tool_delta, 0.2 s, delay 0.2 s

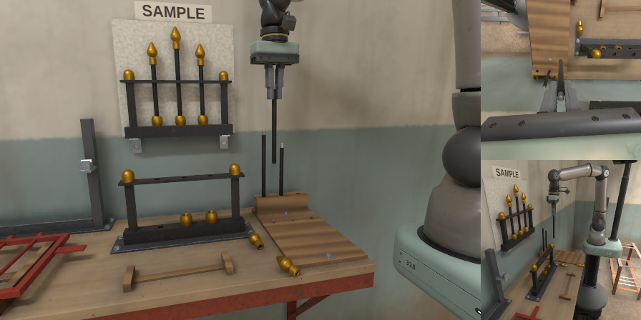R 85 -27 702, 0 100 1, -95 1 -32, 11. Base. Camera 312, 0 19 98, 100 1 0

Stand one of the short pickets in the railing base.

R515588465499501473489 B500500500
